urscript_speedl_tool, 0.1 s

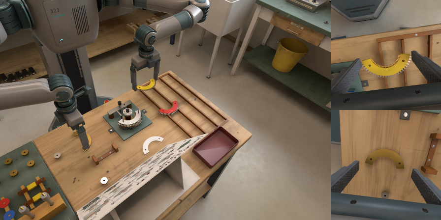R -287 767 503, 0 100 0, 65 0 -76, 128. L -35 754 823, 0 100 -1, 75 0 66, 123. Base. Camera 821, 7 76 65, 100 -9 0

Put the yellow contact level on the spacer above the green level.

speedl(in_tool([0.000, 0.000, 0.000, 0.00, 0.00, 0.00]), a=5) # right
rq_move(0) # right
speedl(in_tool([-0.136, -0.211, -0.083, 0.04, -0.11, 0.01]), a=5) # left
rq_move(22) # left
set_base([0.000, 0.000, 0.00])
